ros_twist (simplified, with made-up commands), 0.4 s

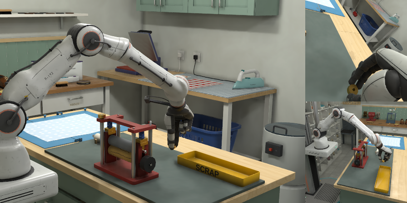R 775 -29 82, -2 1 -100, 79 61 -1, 20, tips 21 45 176, 34 86 178, 9 87 178, -14 61 79, -31 59 72. Base. Camera -561 -1324 660, 67 71 -21, 73 -68 1

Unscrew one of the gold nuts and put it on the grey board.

twist: {linear: {x: 0.022, y: 0.010, z: -0.097}, angular: {x: 0.00, y: 0.00, z: -0.13}}
gripper: {position: 0.005}
thumb: {thumb_x: 0.000, thumb_y: 0.000, thumb_z: 0.000}
index: {index_x: 0.000, index_y: 0.000, index_z: 0.000}
middle: {middle_x: 0.000, middle_y: 0.000, middle_z: 0.000}
ring: {ring_x: 0.000, ring_y: 0.000, ring_z: 0.000}
little: {little_x: 0.000, little_y: 0.000, little_z: 0.000}
cmd_vel: {linear: {x: 0.000, y: 0.000}, angular: {z: 0.000}}
